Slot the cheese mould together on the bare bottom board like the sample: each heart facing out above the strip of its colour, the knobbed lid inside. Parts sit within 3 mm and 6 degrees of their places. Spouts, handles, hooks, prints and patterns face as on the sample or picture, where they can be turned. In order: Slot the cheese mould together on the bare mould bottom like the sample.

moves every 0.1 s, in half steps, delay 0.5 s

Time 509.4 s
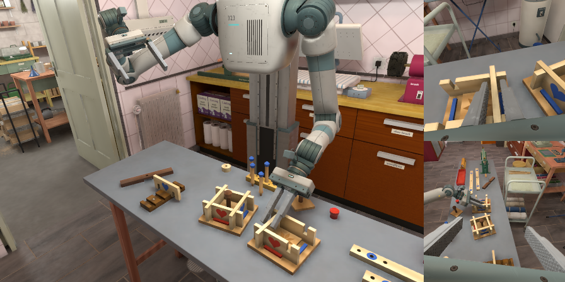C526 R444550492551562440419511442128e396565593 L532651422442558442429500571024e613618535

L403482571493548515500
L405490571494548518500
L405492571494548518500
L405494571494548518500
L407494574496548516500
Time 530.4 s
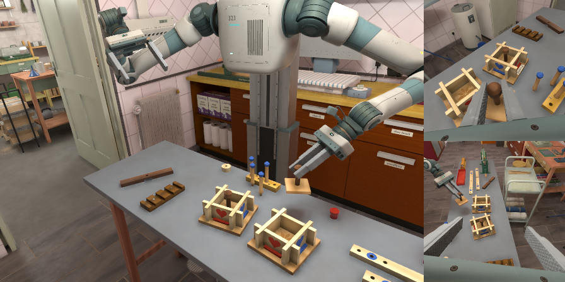C526 R445550491551562441419511442128e396565593 L555625446421561493490499600026e679560487

L464510438500542500500e395586440
L465518442500538500500
L472526453498532500500
L479534464498524500500
L488536479498516500500
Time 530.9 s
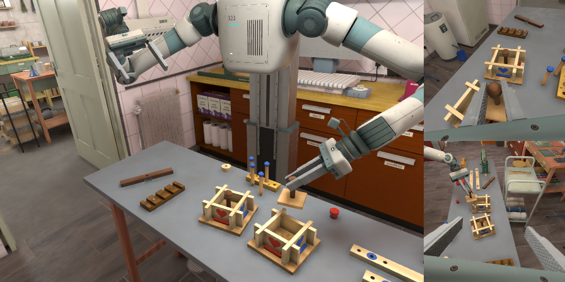C526 R445550492551562440419511442128e395565593 L547625432423561517522500598026e664569468

L495532489
L498520498
hold
hold
hold
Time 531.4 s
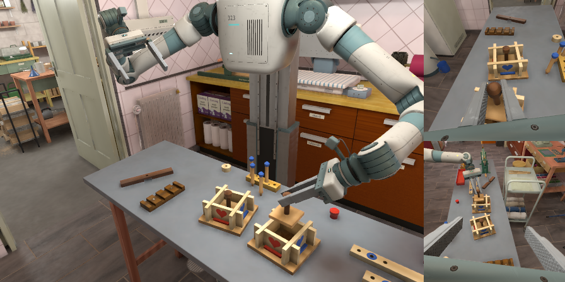C526 R444550491551562441419511442128e396565593 L541630421429561536545500589026e646579457

hold
L500498502
L498498500
L498500502502498502500
L498502502
L500506502
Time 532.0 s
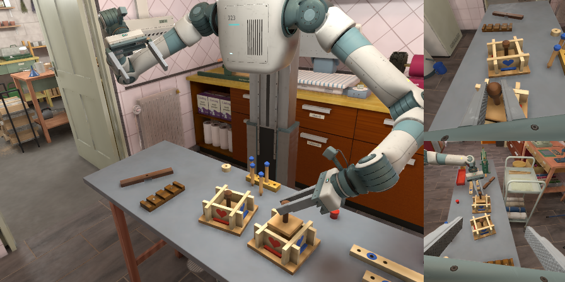C526 R444550492551562440419511442128e396565593 L540634420430561537547500588026e645580457

L500508502
L500510502
L500512502
L500512502
L502512502
L502512502
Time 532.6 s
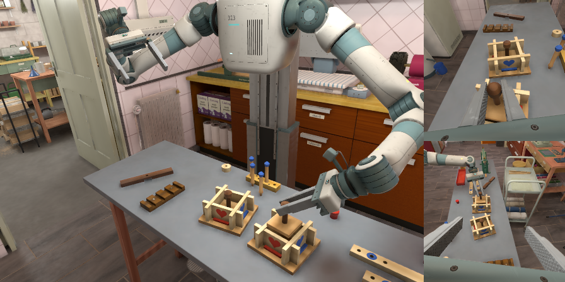C526 R444550492551562440419511442128e396565593 L540635419429560537546500589026e644581457

L502512502
L500512502
L500512502
L500512502
L502512502
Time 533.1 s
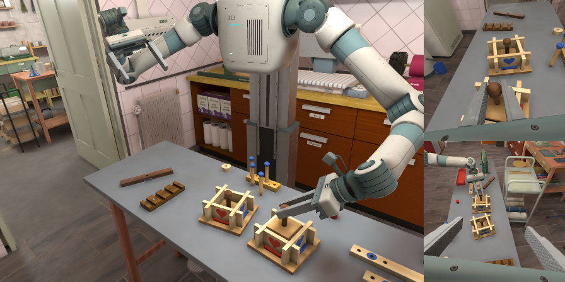C526 R444550492551562440419511442128e396565593 L540638419429560537546500589026e643583458

L502512502
L502512502
L500512504
L500512502
L500512502
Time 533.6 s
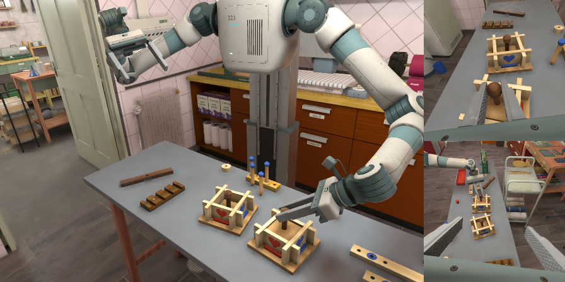C526 R444550492551562440419511442128e396565593 L540641419429560537546500589026e642584458

L502512502
L502512502
L502512502
L500512502
L500512502
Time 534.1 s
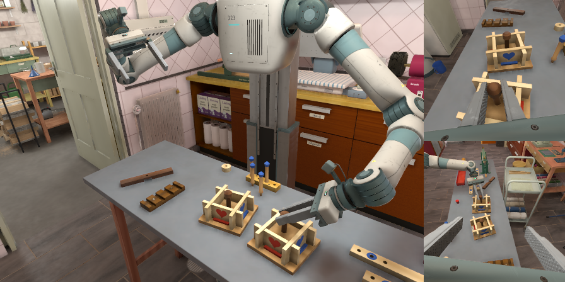C526 R444550492551562440419511442128e396565593 L540644420429560537546500589026e641585459

L500512502
L500510502
hold
hold
hold
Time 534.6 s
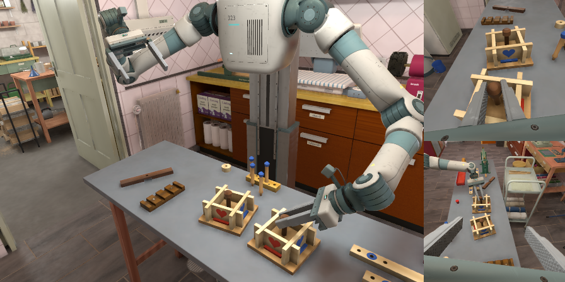C526 R444550492551562440419511442128e396565593 L540647420429560537546500589026e640586459

L502500502500500500510
L500498502
hold
L500496502
hold
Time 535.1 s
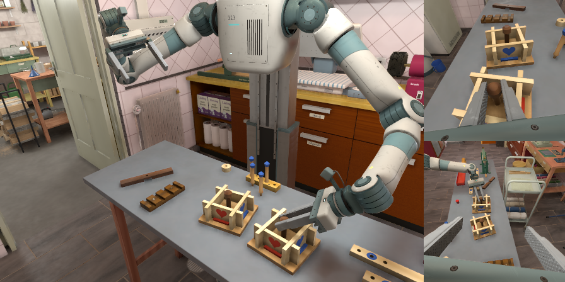C526 R444550492551562440419511442128e396565593 L540648420429561537546500589026e639587459

hold
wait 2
L502490502
L502480502
L506460499
L513444495
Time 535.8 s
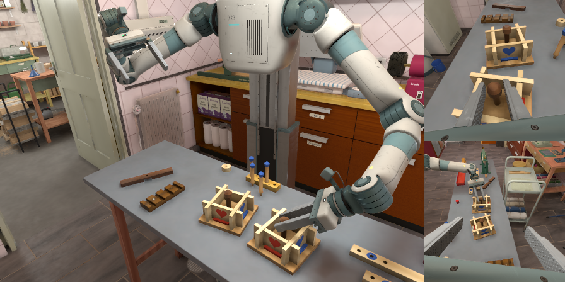C526 R444550492551562440419511442128e396565593 L540648420430561537546500589036e639587459

L525426488
L538416483500500500517
L550414479
L557420473500500500522
L555434475
L548448476500500500517
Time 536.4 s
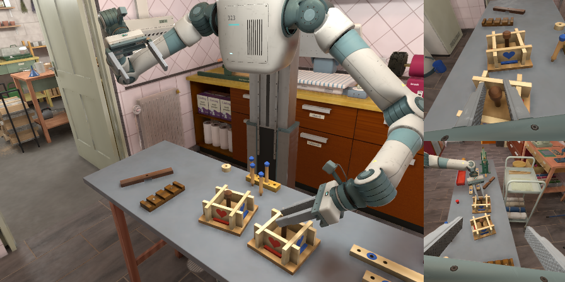C526 R444550492551562440419511442128e396565593 L542640419430561537546500589036e643583458

L536464485
L525476490
L515486495
hold
hold
